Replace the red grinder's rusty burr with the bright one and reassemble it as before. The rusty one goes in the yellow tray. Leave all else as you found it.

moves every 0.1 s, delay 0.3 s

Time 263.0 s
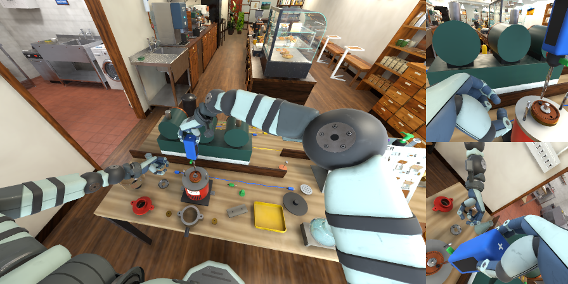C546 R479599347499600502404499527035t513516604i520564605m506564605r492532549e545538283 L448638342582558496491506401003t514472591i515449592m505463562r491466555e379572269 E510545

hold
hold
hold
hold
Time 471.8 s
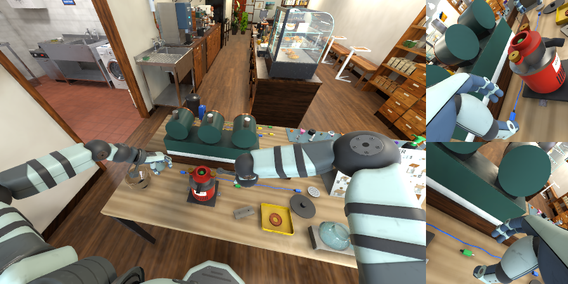C546 R531643333486599506548501588050t512508605i520571605m505570606r492534556e568553289 L441641343516599495422510438042t513488605i520434605m505433605r492466555e382572276 E510545

R554521491498505497500 L445516498505503500500
R553521491498504498500e536514484 L445516498506503500500
R553520491499504498500e535515482 L446517498506503499500
R553520491499505498500e532515481 L449515498506503499500
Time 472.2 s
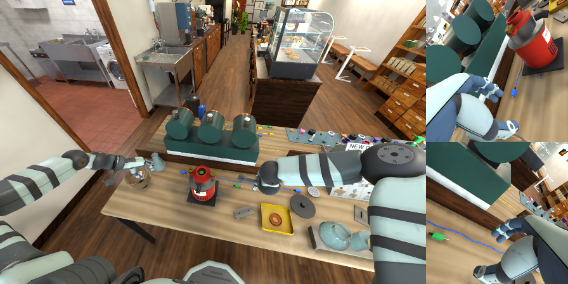C546 R553652329490599505554501584050t512508605i520571605m505570606r492534556e583557285 L417648344518598502420516443042t513488605i520434605m505433605r492466555e378576268 E510545

R553521491499505498500 L454513498505503500500
R553521491499504498500 L465510498504502500500
R554521491499504497500 L477507499
R554521491499505497500 L488503499501500500500
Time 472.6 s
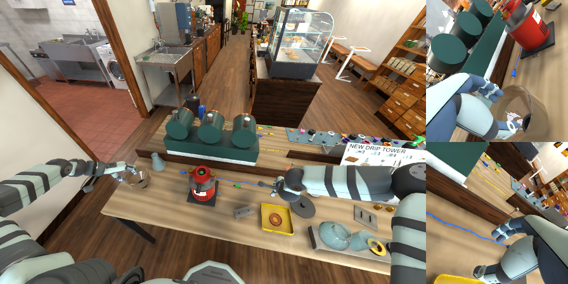C546 R574661325493600503559501580050t512508605i520571605m505570606r492534556e597562277 L395655344520598510417522448042t513488605i520434605m505433605r492466555e378578268 E510545

R553521491499505498500
R550519491499504498500
R545517492499503498500
R534513494499503499500
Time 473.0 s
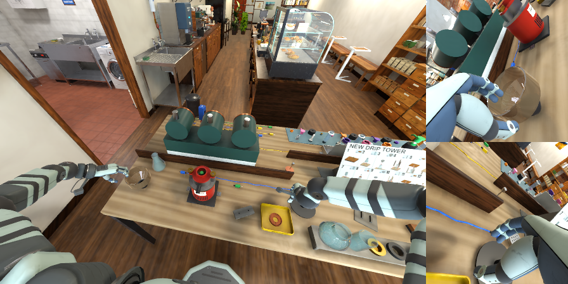C546 R596670321497600502565500576050t512508605i520571605m505570606r492534556e607567268 L386658344520597512417523450042t513488605i520434605m505433605r492466555e379580272 E510545

R523509496499502499500e505508493
R512504498500501499500e503506496
Re501504500
hold
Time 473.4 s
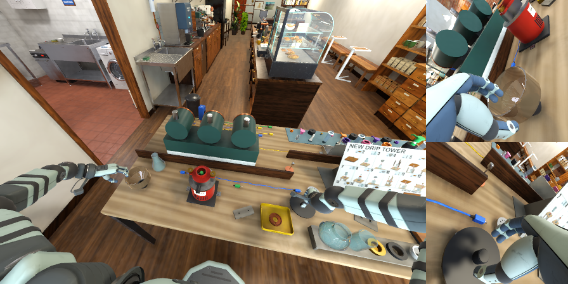C546 R613677318499600500568501573050t512508605i520571605m505570606r492534556e612571263 L386658344520597512417523450042t513488605i520434605m505433605r492466555e379580272 E510545

hold
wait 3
L502498498
L502497497
hold
